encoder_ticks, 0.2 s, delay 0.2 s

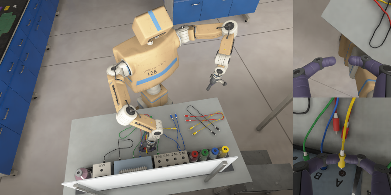R joints 90 24 -129 81 -68 -3 86, 402 -365 48, -3 -33 -94, 46 84 -31, 6, tips 0 -12 129, 0 11 130. L joints 113 39 -126 111 -65 16 -98, 337 294 171, -13 -3 -99, 24 -97 0, 21, tips 0 19 130, 0 -19 131. Torso joints 568. Base. Camera 789 -502 1312, -49 27 -83, 58 81 -9
3071,2320,579,2969,1273,2009,3029,6,0,-12,129,0,11,130,3334,2496,611,3314,1310,2230,932,21,0,19,130,0,-19,131,568,0,0,2048

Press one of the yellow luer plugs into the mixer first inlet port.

3049,2322,596,2928,1277,1998,2994,0,0,7,115,0,-18,106,3333,2496,611,3313,1310,2230,932,22,0,20,130,0,-19,131,569,0,0,2048
